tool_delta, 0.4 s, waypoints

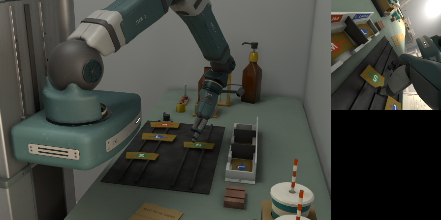R 102 481 1158, -27 96 10, -34 1 -94, 33, tips 15 14 125, 15 80 125, 6 43 74. Base. Camera 526, 0 33 95, 100 0 0

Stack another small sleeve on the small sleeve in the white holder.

R501501504500502503502t500498500i500502500m500500501 B500500500
